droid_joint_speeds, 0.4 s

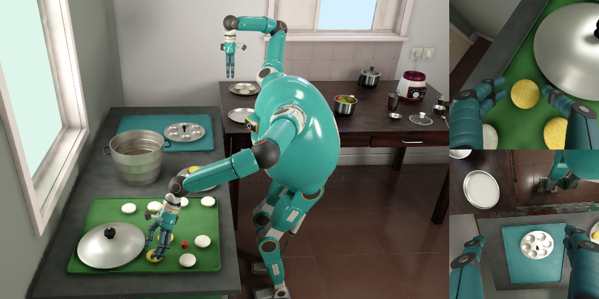R joints 75 134 -26 127 -42 99 122, 245 -365 331, 0 0 -100, 0 100 0, 126, tips 0 -75 146, 12 74 147, -12 74 147. L joints 84 93 -90 84 -106 45 -40, 551 609 49, 41 32 -85, 46 -88 -12, 58, tips 0 38 146, 12 -37 147, -12 -37 147. Torso joints 443. Base. Camera 375 1651 1046, -5 -86 -51, -100 5 2

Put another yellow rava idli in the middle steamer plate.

[0.01, 0.01, 0.00, 0.00, 0.00, 0.00, 0.00, 0.00, 0.000, 0.000, 0.000, 0.000, 0.000, 0.000, 0.000, 0.000, 0.000, -0.07, -0.04, -0.03, 0.00, -0.08, -0.09, 0.10, 0.49, 0.000, 0.000, 0.000, 0.000, 0.000, 0.000, 0.000, 0.000, 0.000, -0.001, 0.000, 0.000, 0.000]
